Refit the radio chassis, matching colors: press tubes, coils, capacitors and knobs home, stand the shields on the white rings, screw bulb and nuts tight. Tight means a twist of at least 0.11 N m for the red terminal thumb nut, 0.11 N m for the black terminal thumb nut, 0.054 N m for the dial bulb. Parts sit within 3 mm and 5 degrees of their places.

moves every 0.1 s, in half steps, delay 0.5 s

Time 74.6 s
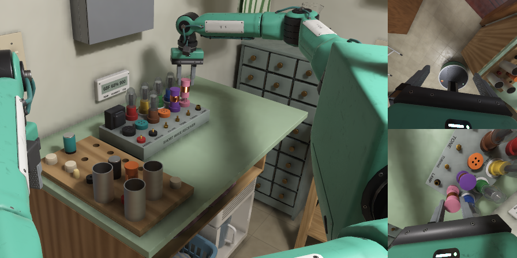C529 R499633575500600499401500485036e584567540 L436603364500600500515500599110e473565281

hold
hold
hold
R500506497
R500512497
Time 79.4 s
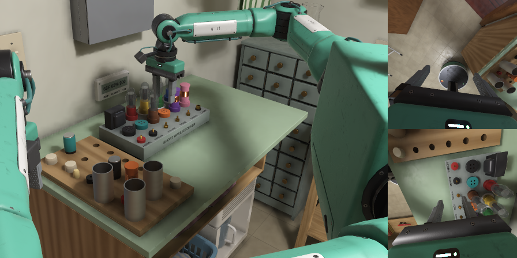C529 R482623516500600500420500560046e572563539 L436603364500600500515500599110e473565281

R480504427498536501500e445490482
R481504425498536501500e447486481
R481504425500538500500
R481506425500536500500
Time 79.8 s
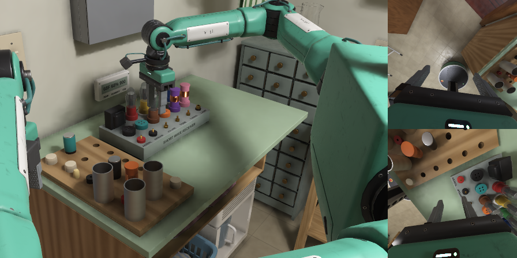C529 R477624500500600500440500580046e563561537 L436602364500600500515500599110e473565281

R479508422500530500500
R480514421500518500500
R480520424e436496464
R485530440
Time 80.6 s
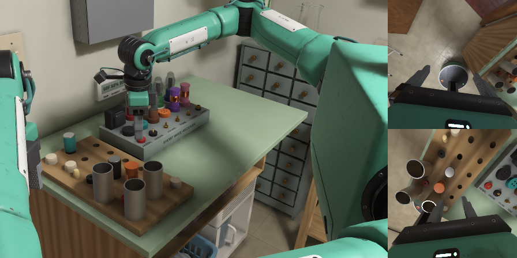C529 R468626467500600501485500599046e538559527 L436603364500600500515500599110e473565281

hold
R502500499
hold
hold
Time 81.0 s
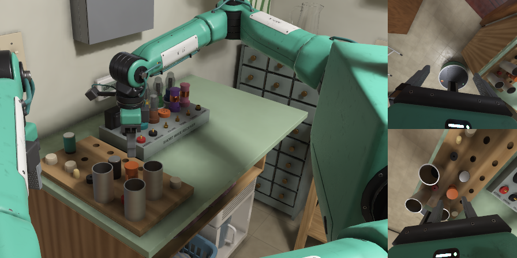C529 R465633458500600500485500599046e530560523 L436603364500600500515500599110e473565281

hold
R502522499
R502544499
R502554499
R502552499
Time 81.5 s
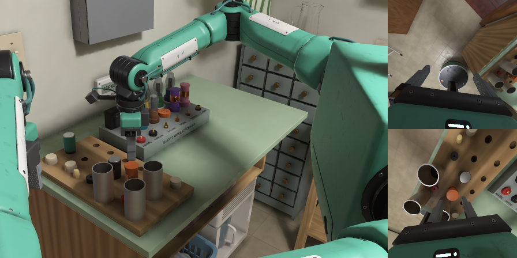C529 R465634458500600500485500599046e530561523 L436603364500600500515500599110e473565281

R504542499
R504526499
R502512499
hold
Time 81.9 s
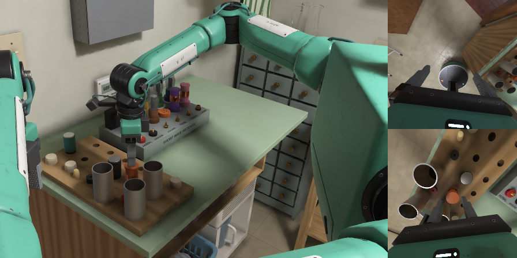C529 R465640458500600500485500599046e529563522 L436603364500600500515500599110e473565281

hold
hold
R503500500501500502460
R503502500501500502460
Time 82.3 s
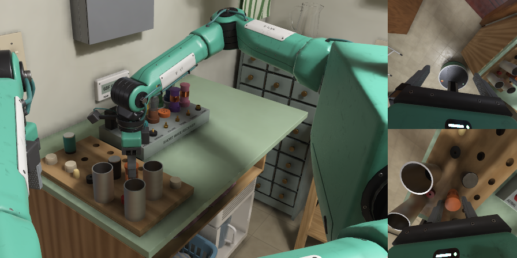C529 R465648458500600500485500599046e528567522 L436603364500600500515500599110e473565281

R502502499500500500460
hold
hold
hold
hold
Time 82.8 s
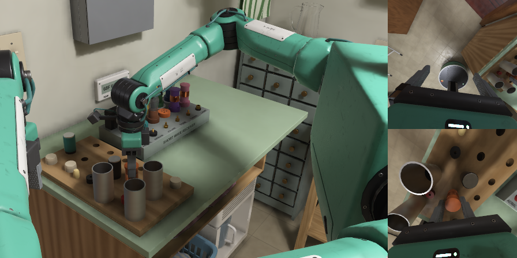C529 R465648458499600500485500599037e528567522 L436603364500600500515500599110e473565281

hold
R503478500e504484502
R503452500e504470502 Le502498499
R501424502
R502408506
R508412532
R512420560
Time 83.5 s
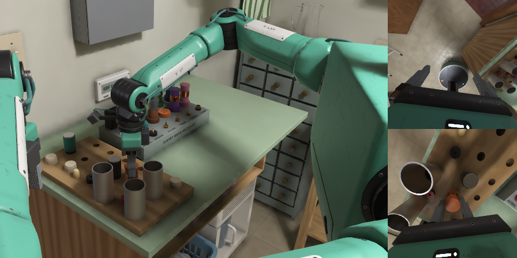C529 R465648458500600500485500599036e528567522 L436603364500600500515500599110e473565281

R516440584
R519456595
R519468600e568496530
R520474602e564498526
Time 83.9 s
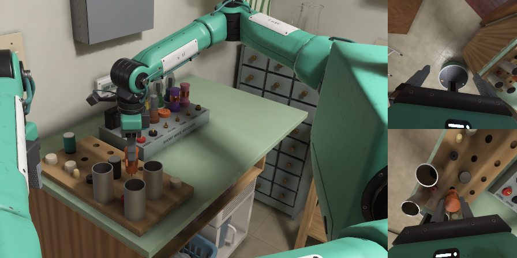C529 R466633459499600500485500599036e531560523 L436603364500600500515500599110e473565281

R521474603e560500521
R521476603
R520474605
R520474605
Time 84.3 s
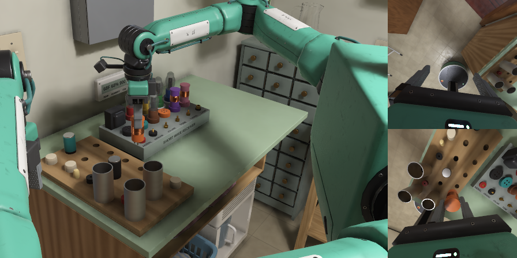C529 R468619475499600500485500599036e544557530 L436603364500600500515500599110e473565281

R520476602
R520476602
R520476602
R521478603e524500504
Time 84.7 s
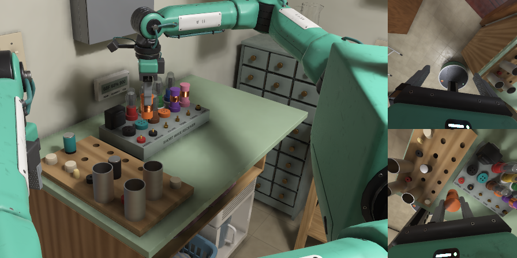C529 R472613498500600500485500599036e558557535 L436603364500600500515500599110e474565281

R521486603e522496503
R521498601
R516532582
R512566557
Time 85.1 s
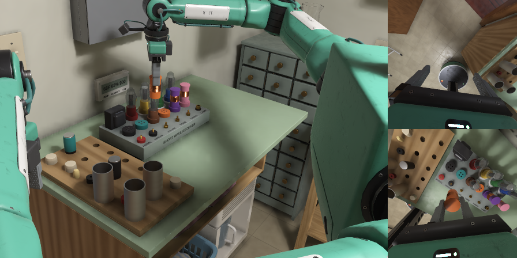C529 R476608521500600499485500599036e568559538 L436603364500600500515500599110e473565281

R508586529
R503588507500500500500
R500578497
R502564496
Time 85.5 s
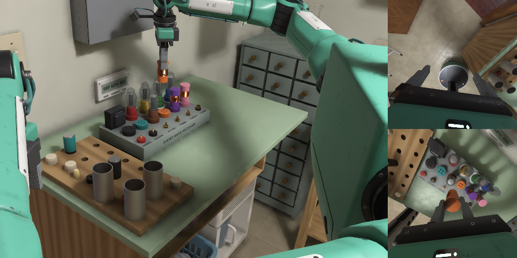C529 R480605544500600499485501599036e573560539 L436603364500600500515500599110e473565281

R502544496
R503530498
hold
R503504498
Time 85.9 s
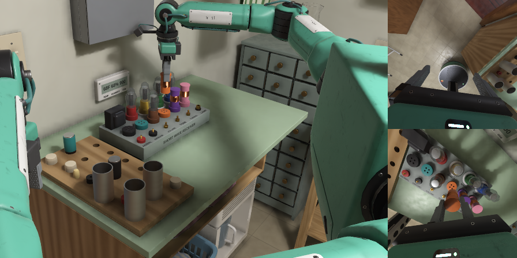C529 R482621552500600499485501599036e574564539 L436603364500600500515500599110e473565281

hold
hold
R499500496
R497500493501500502500
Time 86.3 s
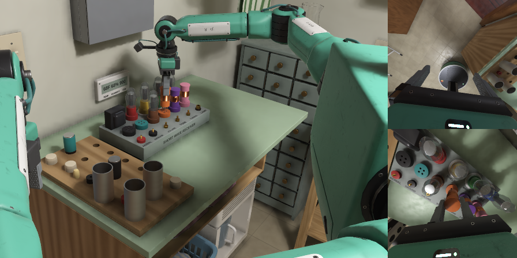C529 R482632552500600499485501599036e573566539 L436603364500600500515500599110e473565281

hold
hold
R502502499
hold
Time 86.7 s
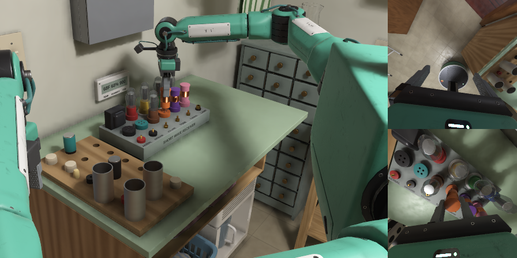C529 R482633552500600499485501599036e574566539 L436603364500600500515500599110e473565281

hold
hold
R504502499
R504506499
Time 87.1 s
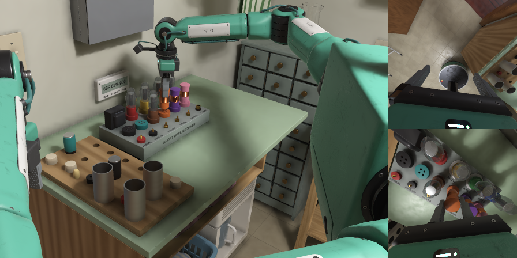C529 R481633551499600500485500599036e573566539 L436603364500600500515500599110e473565281

R503508498
R502508499
hold
hold
hold
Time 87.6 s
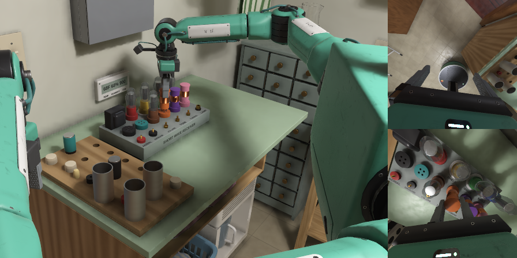C529 R481633551499600500485500599036e573566539 L436603364500600500515500599110e473565281

R503508498
R503516498
R502520499
R502520499
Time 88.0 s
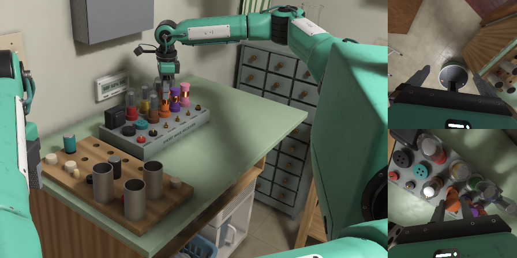C529 R481635551499600500485500599036e573566539 L436603364500600500515500599110e473565281

R502526499
R502532499
Re496500498
hold
hold
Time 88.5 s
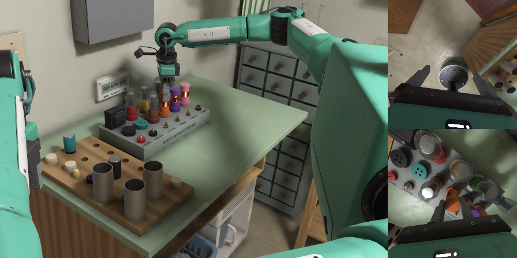C529 R481637551500600500485500599036e573566539 L436602364500600500515500599110e473565281

hold
R503516498
R503504498499500498510
R503500498
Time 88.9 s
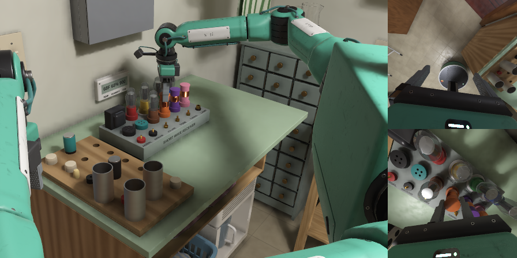C529 R481637551499600500485500599036e572566539 L436602364500600500515500599110e473565281

hold
hold
hold
hold
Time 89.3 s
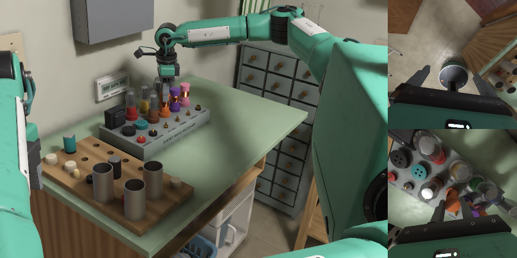C529 R481637552499600500485500599036e572566539 L436603364500600500515500599110e473565281

hold
R502478499
R502454496
R498430488
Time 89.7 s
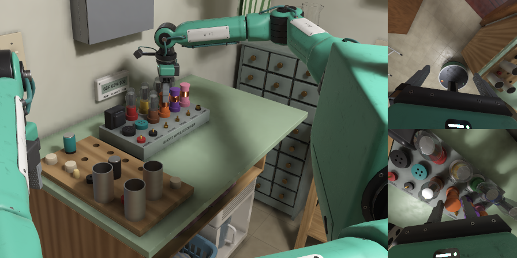C529 R481637551499600500485500599046e573566539 L436602364500600500515500599110e473565281

R494422477
R482442448
R466472419e469480494
R453498409
R444510411
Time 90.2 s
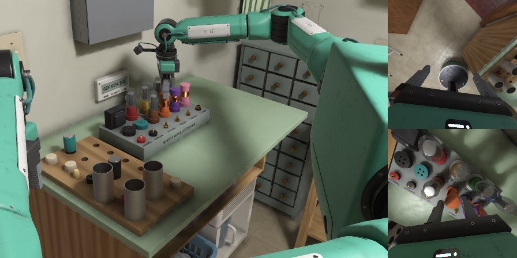C529 R481632551499600499485500599046e573565539 L436603364500600500515500599110e473565281

R437516417
R432516424501500502500
R426516426
R423516429
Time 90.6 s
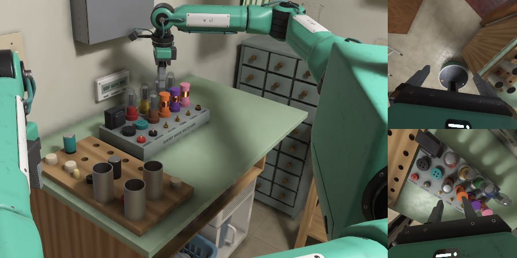C529 R477620541499600500485500599046e571562538 L436603364500600500515500599110e473565281

R419516434
R416514439
R414516443
R413516449e404502441
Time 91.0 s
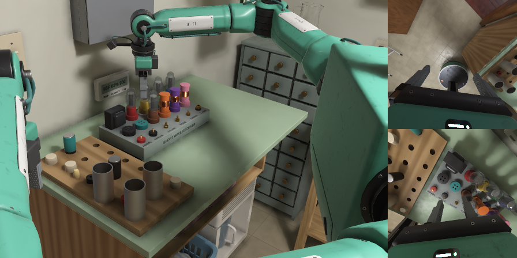C529 R463623523499600500485500599046e556560535 L436602364500600500515500599110e473565281

R408514456
R406514465
R418526474
R430536479
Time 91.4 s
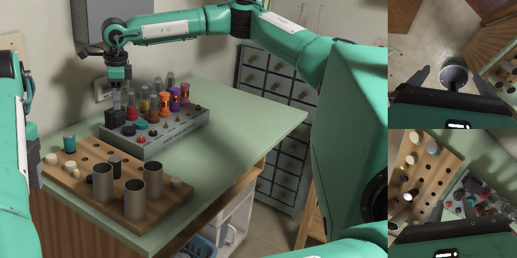C529 R445626509499600500485500599046e537560527 L436603364500600500515500599110e473565281

R454544488
R478546495
R494536499
R501524502
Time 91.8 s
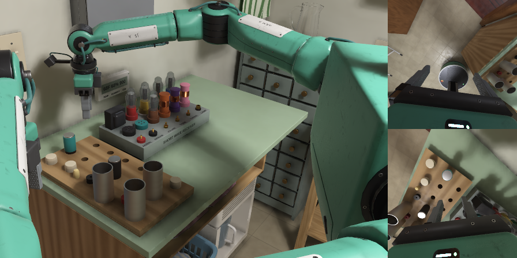C529 R425629499500600500485500599046e517562513 L436603364500600500515500599110e473565281

R503512500
R503506500
hold
hold
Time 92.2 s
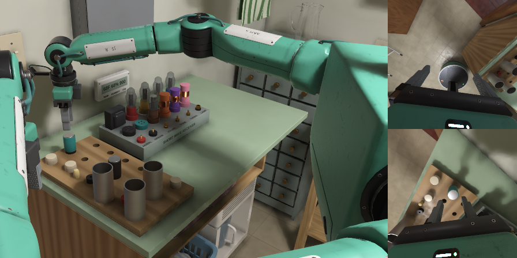C529 R414638495499600500485500599046e507568501 L436603364500600500515500599110e473565281

hold
hold
R502516499
R501532502
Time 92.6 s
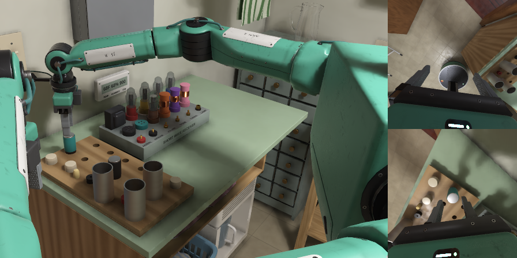C529 R414641496499600500485500599046e506570501 L436603364500600500515500599110e474565281

R501540502502500499500
R502536499
R503528498
R503518500
hold
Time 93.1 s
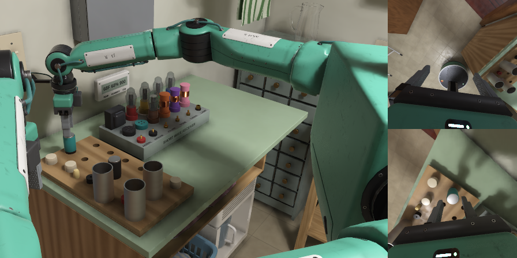C529 R414643496499600500485500599046e506571501 L436603364500600500515500599110e473565281

hold
hold
R503500498500500500460
R503500498500500500460
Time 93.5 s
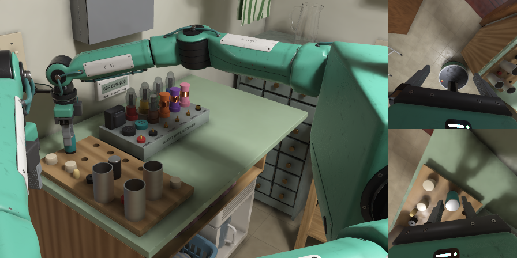C529 R414650496500600501485499599046e505575499 L436603364500600500515500599110e473565281

R502500499500500500466
hold
hold
hold
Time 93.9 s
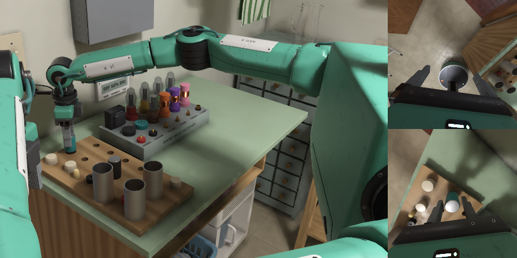C529 R414651496500600501485499599044e505575499 L436603364500600500515500599110e473565281

R502480499
R503454500
R507428502
R515414506
R535416521
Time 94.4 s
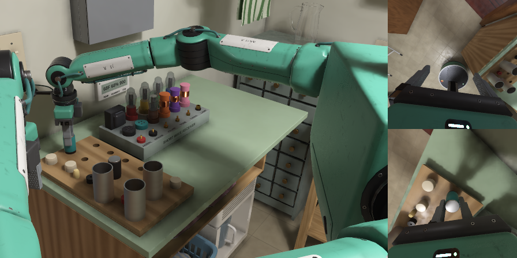C529 R414651496500600501485499599033e505575499 L436603364500600500515500599110e474565281

R557428533
R577448546497500500500e569460568
R585464552e576472567
R589474554
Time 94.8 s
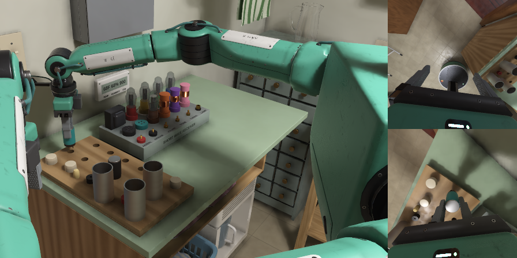C529 R414642496499600501485499599033e506571501 L436603364500600500515500599110e474565281

R589480554
R589480554
R591484553
R591492553
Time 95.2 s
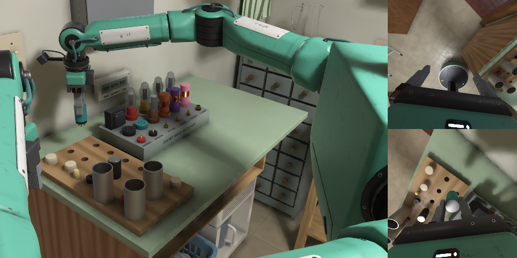C529 R425626503499600501485499599033e518561513 L436603364500600500515500599110e473565281

R587506551
R569530542
R548550528
R526558513
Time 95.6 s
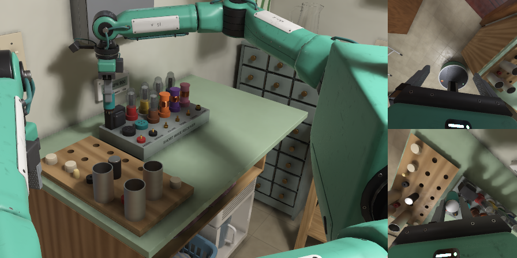C529 R443621515499600500485500599033e536559526 L436603364500600500515500599110e474565281

R510552503e500506500
R503540498
R502524499
R502512499
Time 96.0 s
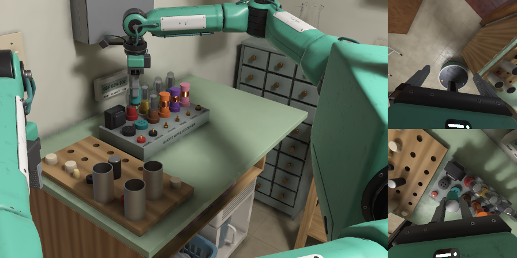C529 R461623526499600500485500599033e554561534 L436602364500600500515500599110e473565281

hold
hold
hold
R502504499
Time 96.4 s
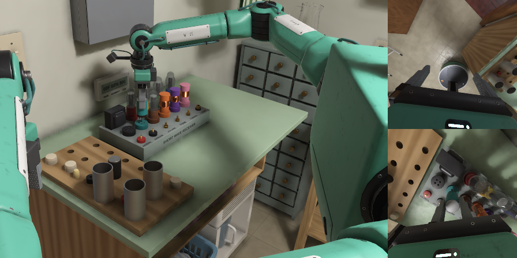C529 R464634528500600500485500599033e556563535 L436603364500600500515500599110e473565281

R502510499
R502512499
R500510497
hold
R500504497498498501500
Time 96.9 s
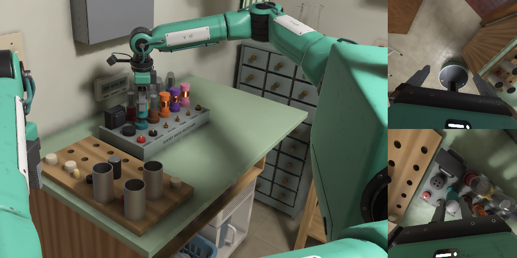C529 R464636528500600500485500599033e556564535 L436603364500600500515500599110e473565281

hold
hold
R500510497
R500516497
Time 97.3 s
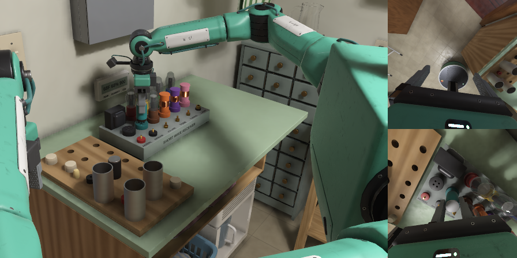C529 R464637528500600500485500599033e555564535 L436603364500600500515500599110e473565281

R500520497
R500526497
R500526497
R503532498
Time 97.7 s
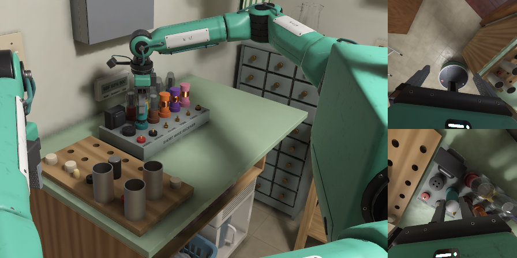C529 R464638528500600500485500599033e555564535 L436603364500600500515500599110e473565281

hold
hold
hold
R502534499
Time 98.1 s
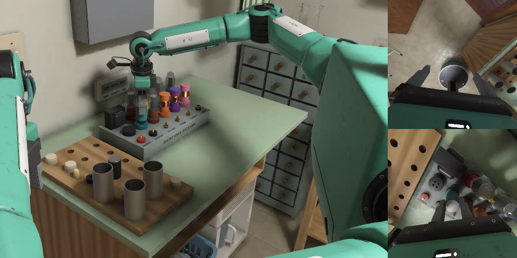C529 R464639528500600500485500599033e555565535 L436602364500600500515500599110e473565281

R502538499
hold
hold
hold
R504514499499500498500
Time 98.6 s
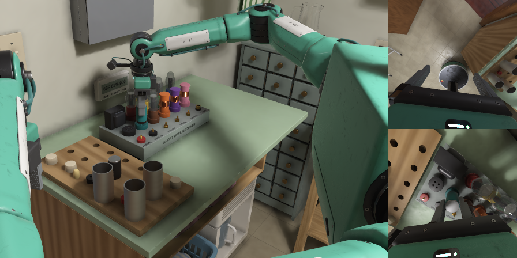C529 R464639528499600501485499599033e555565535 L436603364500600500515500599110e473565282

R503504498499500498510
R503500498
hold
hold
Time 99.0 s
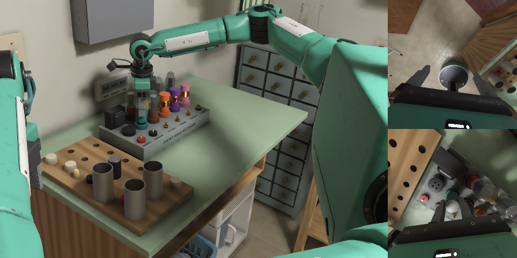C529 R464640528499600500485499599033e555565535 L436602364500600500515500599110e473565282

hold
hold
hold
hold
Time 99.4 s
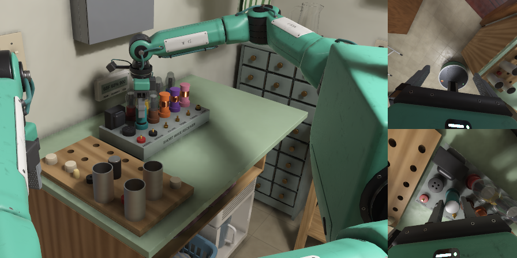C529 R463641528499600500485500599043e555566535 L436603364500600500515500599110e473565281

R502480499
R500456497
R499434483
R495428465500502500500
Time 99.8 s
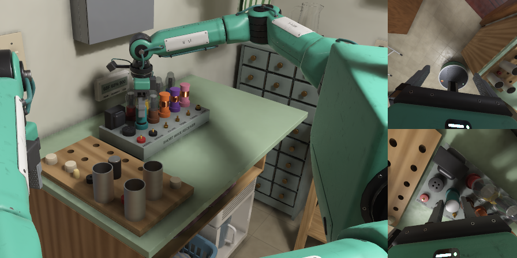C529 R464640528499600500485500599043e555565535 L436602364500600500515500599110e473565281

R491444443500508500500
R487466426500518500500e471480490
R487486423500528500500
R488496428500534500500
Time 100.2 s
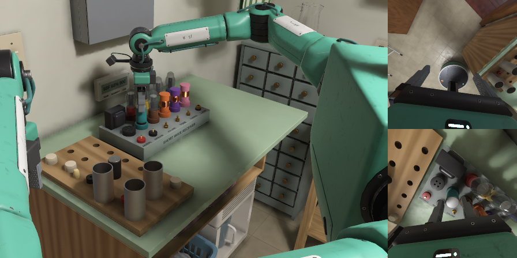C529 R464634528499600500485500599043e556564535 L436602364500600500515500599110e473565281

R489504432500536500500
R489504432500536500500
R489504432498536501500
R489504432498536501500
